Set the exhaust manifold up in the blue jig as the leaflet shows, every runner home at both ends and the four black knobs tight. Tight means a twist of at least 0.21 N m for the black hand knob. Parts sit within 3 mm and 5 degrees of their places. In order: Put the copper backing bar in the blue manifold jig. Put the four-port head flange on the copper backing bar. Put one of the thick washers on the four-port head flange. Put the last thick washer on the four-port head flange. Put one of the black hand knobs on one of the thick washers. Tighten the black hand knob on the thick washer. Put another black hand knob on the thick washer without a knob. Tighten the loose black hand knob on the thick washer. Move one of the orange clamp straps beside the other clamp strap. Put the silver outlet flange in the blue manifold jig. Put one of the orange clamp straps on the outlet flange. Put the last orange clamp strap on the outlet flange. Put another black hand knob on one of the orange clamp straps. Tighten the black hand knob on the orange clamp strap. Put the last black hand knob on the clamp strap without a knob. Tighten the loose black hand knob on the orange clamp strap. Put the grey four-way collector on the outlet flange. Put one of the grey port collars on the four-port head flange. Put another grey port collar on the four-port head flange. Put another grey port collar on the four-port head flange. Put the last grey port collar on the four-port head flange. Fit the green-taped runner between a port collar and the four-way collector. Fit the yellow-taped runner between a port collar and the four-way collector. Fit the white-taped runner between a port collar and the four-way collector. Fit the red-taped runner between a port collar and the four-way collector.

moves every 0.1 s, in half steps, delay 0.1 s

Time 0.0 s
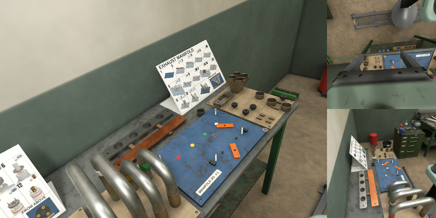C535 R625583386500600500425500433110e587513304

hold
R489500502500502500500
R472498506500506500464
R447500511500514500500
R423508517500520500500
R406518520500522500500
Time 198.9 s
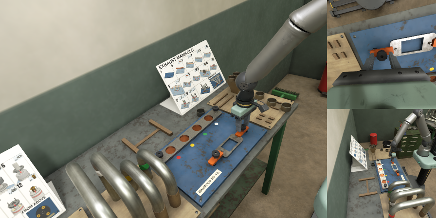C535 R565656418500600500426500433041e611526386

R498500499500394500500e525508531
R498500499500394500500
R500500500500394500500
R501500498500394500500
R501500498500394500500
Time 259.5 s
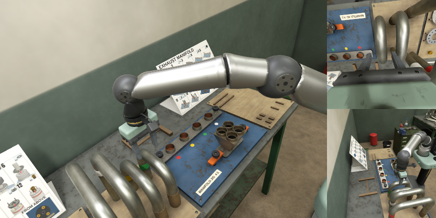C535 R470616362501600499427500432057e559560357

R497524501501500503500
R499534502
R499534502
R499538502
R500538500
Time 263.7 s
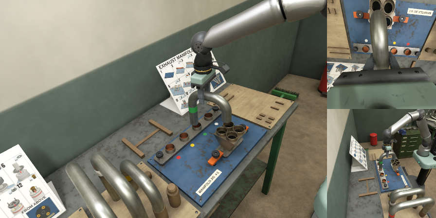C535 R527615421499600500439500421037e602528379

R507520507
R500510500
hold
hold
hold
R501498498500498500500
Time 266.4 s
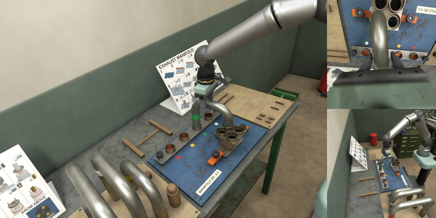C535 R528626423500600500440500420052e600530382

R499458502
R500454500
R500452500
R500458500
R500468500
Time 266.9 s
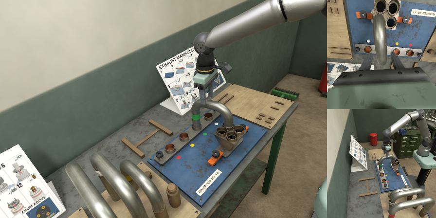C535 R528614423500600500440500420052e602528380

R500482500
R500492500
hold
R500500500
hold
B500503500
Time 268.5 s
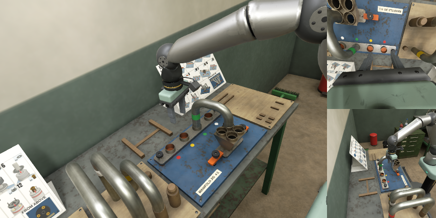C535 R495611392500600500440500420052e572527351

B500552500
B499544500
B499533501
B500522501
B500511500
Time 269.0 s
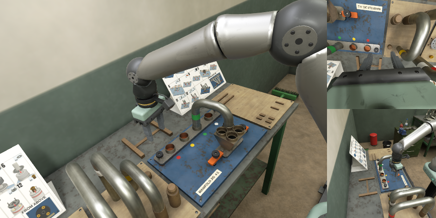C535 R476611375500600500440500420052e553527332

hold
hold
hold
hold
R492492490499502502505
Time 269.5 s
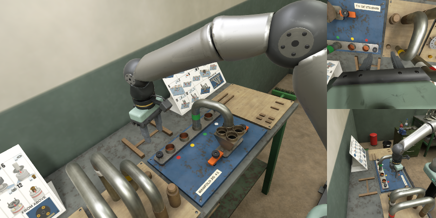C535 R476611374500600500440500420052e551527331

R483484479498506503500
R468484460495508504500
R458488444493510507500
R448500433492514509500
R444510428490514508500
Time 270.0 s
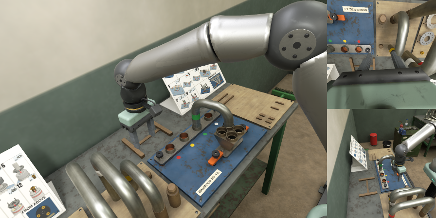C535 R468608364495600496435494424057e549526328

R447522435490514508500
R457530448491512506500
R472528465495508504500
R486524484496504502500
R497514493
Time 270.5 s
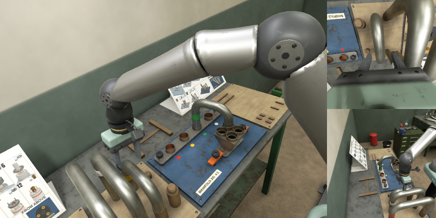C535 R456614350489599490428485433057e544529326

hold
hold
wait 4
R502500501
hold
hold
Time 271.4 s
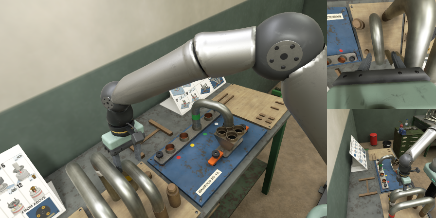C535 R456615350489599489428484433057e543529327

hold
R504512505
R506524509
R503532507502502501500
R498536499
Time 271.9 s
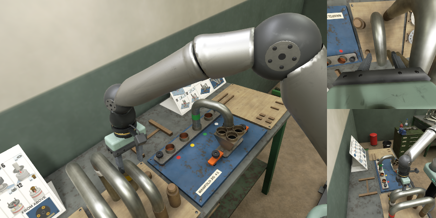C535 R457619351489599489427484433057e543529327

R496538495500500500500
R495538497
R497534498
R497524498
R498514499
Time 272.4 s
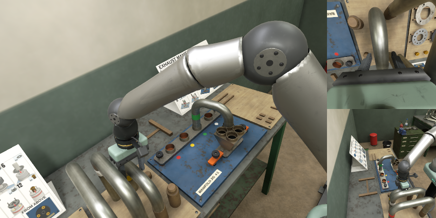C535 R456629350489599490427485433057e540532329

R500504500
hold
R500500500500500500460
R500500500500500500460
R500500500500500500460
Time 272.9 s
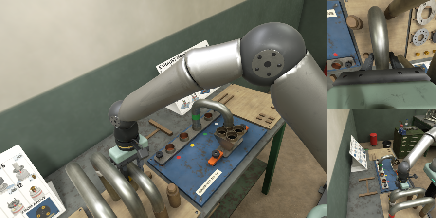C535 R456630350488599490427484433036e540532329

R500500500500500500490
R500498500500500500490
R500484500500500500490
R500468500
R500458500
R500460500
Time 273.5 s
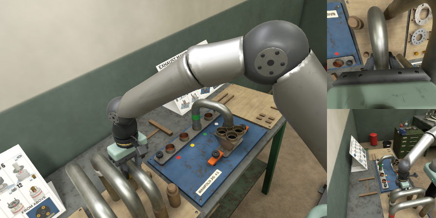C535 R456626350489599489427485433037e540532329

R500474500
hold
hold
R508486510500498500500
R520474520500494500500
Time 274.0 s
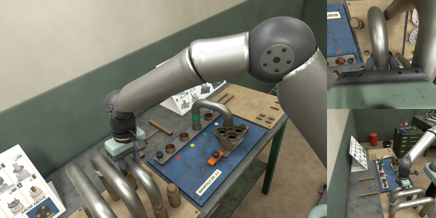C535 R456622350489599489427485433037e542530328

R538466537500492500500
R550462552500490500500
R560464562500488500500
R566468567502486501500
R570474569500484500500
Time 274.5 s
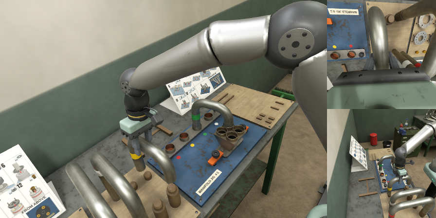C535 R469613363490599488434484426037e550527330

R570480572501486498500
R569488573501486498500
R571490570500486500500
R570494572500486500500
R570498572500486500500
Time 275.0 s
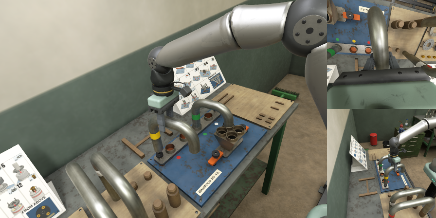C535 R488609383491599487446484417037e559525334

R570504572500486500500
R570508572501486498500
R569514571501486498500
R565520566500488500500
R553522554500490500500
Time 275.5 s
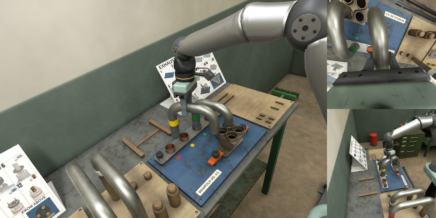C535 R508612403494599486458484411037e565527342

R537520538500492500500
R519520519
R507518507
hold
R501500498
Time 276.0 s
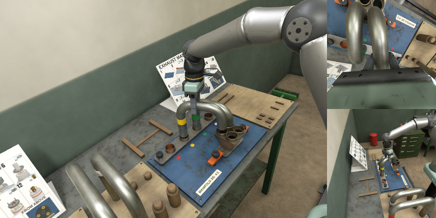C535 R515618410494599485462484409037e567530348

hold
hold
R500498500
R500502500500498500500
R501506498
R500508500
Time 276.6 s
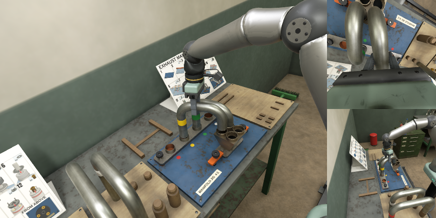C535 R515619410494599485463484408037e567530348

R500508500
R500510500
R498510499
R500510500
R500514500
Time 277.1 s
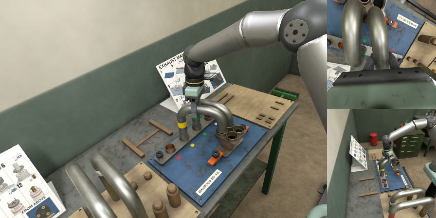C535 R515623410494599485463484408037e566531349

R500516500
R500514500
R501508498
R501502498
R500500500
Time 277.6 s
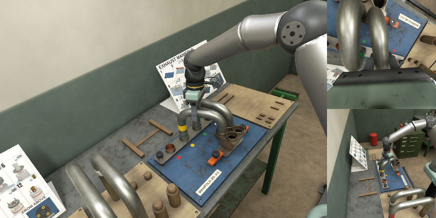C535 R515627409494599486463484408037e566532350

hold
hold
R500504500500500500515
hold
hold
hold
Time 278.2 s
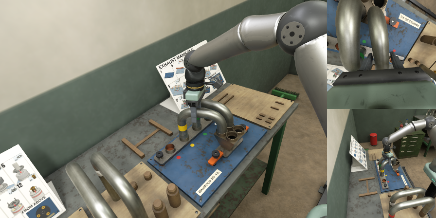C535 R515627410494599486463484408052e566532351

R500490500
R500476500
R500460500
R500448500
R496442495500502500500
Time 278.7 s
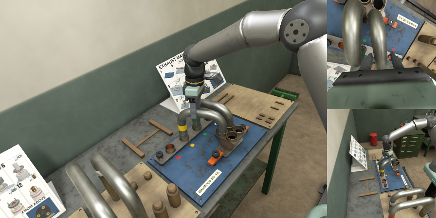C535 R515621410494599486463484408052e567531349

R487440487501504498500
R472440473502506497506
R459438457502510497500
R448438445502512497500
R440444438504512498500
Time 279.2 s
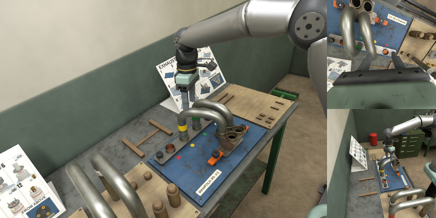C535 R508604402495599488457487411058e566526342

R437454435504510498500
R435460434502510497500
R432466432502512497500
R431472429504512498500
R433476428504512498500
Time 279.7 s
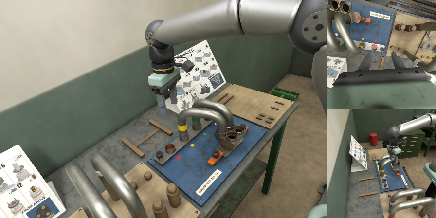C535 R489592384497600492447491416058e561523332

R430480428503512499500
R428486427503512499500
R428490427504512498500
R428494427504512498500e463514490
R428500427501510498500
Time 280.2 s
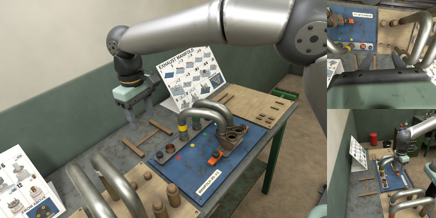C535 R470587364498600496437496422058e552524326

R431504429503510499500
R431508427504512498500
R433514430504512498500
R436522437503510499500
R451524451503508499500
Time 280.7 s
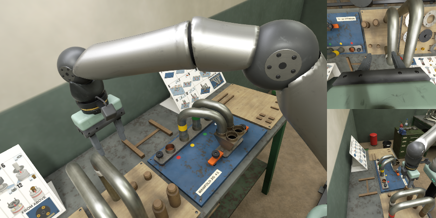C535 R450590344500600499429499430058e539530322

R472524470
R489518488500502500500
R498508496
hold
hold
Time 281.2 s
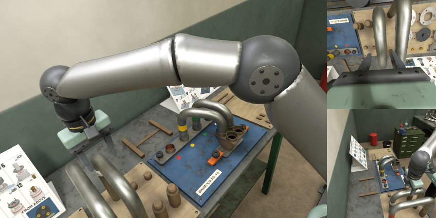C535 R445594338501600500427500432058e533533320

hold
R499510502
R497524501501502503500
R497534501
R500534500500500500500
R500538500
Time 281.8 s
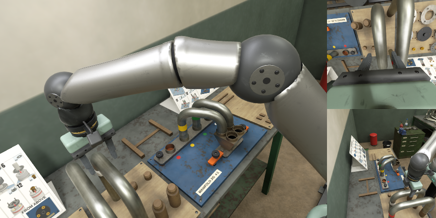C535 R445599339499600500426500433058e533533320

R500536500
R500532500
R500524500
R502514501
hold
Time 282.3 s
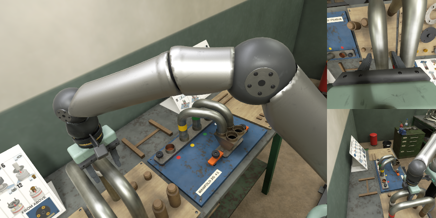C535 R445608339500600500426500432058e532534321

R500500500
R498500499500500500460
R500500500500500500460
R500500500500500500460
R500500500500500500490
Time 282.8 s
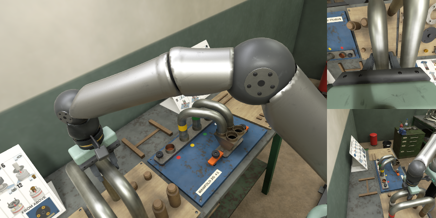C535 R445608339500600500426500432037e532534321

R500496500500500500490
R500484500500500500490
R500466500
R500456500
R501456498
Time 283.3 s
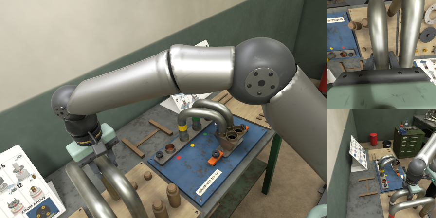C535 R445604339500600500426500432037e532534321

R500470500
hold
hold
hold
R516490508
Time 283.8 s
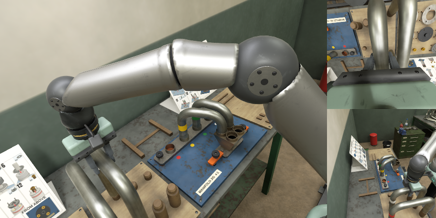C535 R444600339500600500426500432037e533534320

R533482519
R550466537500502500500
R560456551500504500500
R565446561500506500500
R566440564500508500500
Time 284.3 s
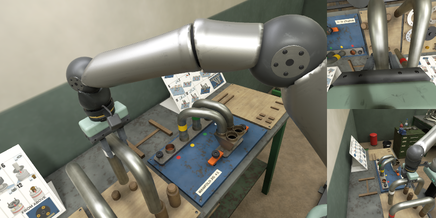C535 R456593348500600499425499434037e541528321

R560438565502508501500
R559436567503508499500
R559436567500508500500
R560438570500510500500
R560440572502510501500
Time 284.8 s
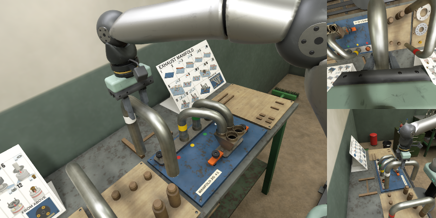C535 R473577366500600499420499439037e552523323

R559440571502508501500
R560444572502508501500
R562448574502510501500
R564452575500510500500
R565456576501508498500
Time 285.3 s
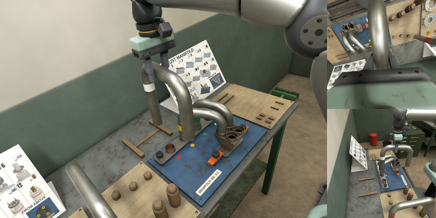C535 R490562386499600500415499447037e558523328

R567462577503508499500
R570468576502510501500
R571480577500510500500
R574494577500510500500
R577510572502508501500
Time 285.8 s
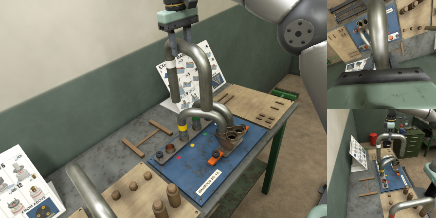C535 R510556408500600499411500454037e560526338

R577526564500506500500
R571546556501504498500
R565562547
R562572533
R556580524498502499500
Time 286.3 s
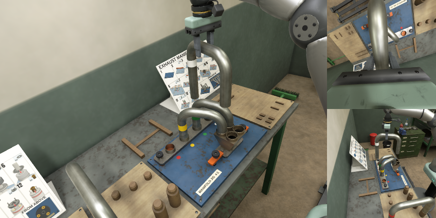C535 R530568424499600501410500457037e568527343

R548588517
R542588508e522496502
R534574503
R523558501
R512538500
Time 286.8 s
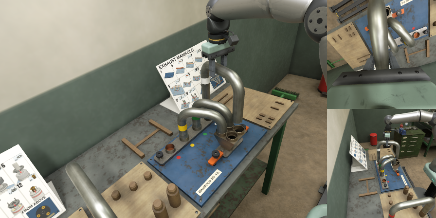C535 R541592427500600501409500458037e574525343

R504522498
R501508498
hold
hold
hold
hold
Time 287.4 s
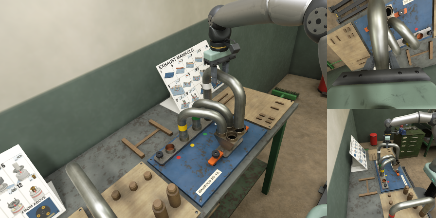C535 R542598427500600500409500458037e574526343

R499496497
R499502497
R501506498
R501508498
R501508498
R501508498
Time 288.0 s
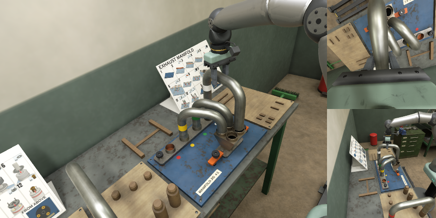C535 R542600427500600500409500458037e574526343

R501508498
R501510498
R500514500
R500512500
R498506499
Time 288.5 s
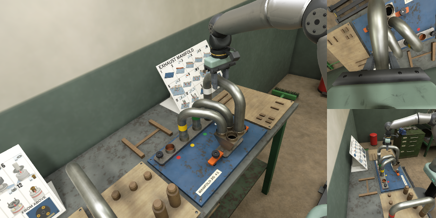C535 R542605427500600500409500458037e574526344

R498500499
hold
hold
R500504500500500500515
hold
hold
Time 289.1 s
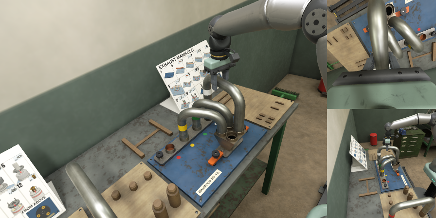C535 R542605427500600500409500458051e574526344

hold
R501490498
R500474500
R500458500
R500446500
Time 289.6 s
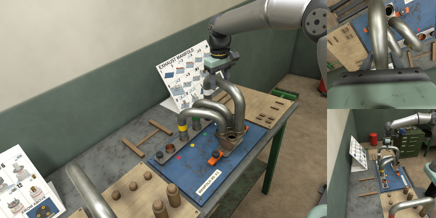C535 R542603427500600500409500458052e574526344

R490444489500498500500
R471452472
R449460453500496500505
R434466440500494500500
R426472433498494499500
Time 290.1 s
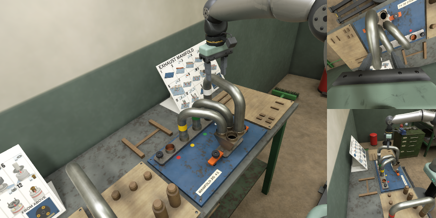C535 R536590421500600501410500456057e573523338

R423476428498494499500
R423480428499494502500
R423484428499494502500
R421488430500494500500
R420490429500492500500
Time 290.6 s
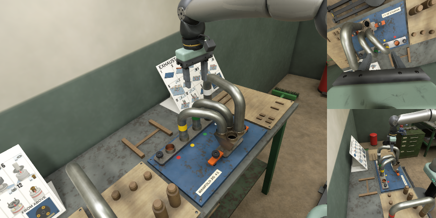C535 R515583402500600500413500451057e569520329

R421492427500492500500
R423494428500494500500
R421496427500494500500
R421498427499494502500
R421500427499494502500
